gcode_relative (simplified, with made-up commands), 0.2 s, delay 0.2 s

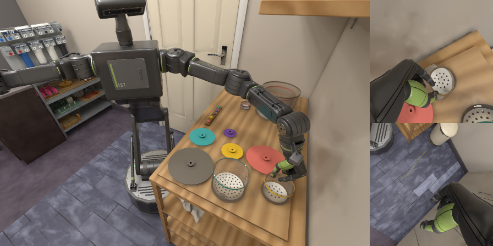R 500 -451 254, -13 -60 -79, 39 70 -59, 32, tips 14 16 127, 14 82 128, 7 44 74, -10 40 66, -22 39 59. L 555 538 103, -16 -33 -93, -41 -83 37, 3, tips 15 -33 124, 16 -60 126, 7 -43 74, -10 -40 66, -21 -39 60. Base. Camera 873 190 635, -78 6 -62, 10 99 -3

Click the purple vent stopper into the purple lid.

T1 G91 G1 X0.0 Y0.0 Z0.0 A0.0 B0.0 C0.0 S71.0
T2 G91 G1 X0.0 Y0.0 Z0.0 A0.0 B0.0 C0.0 S3.7
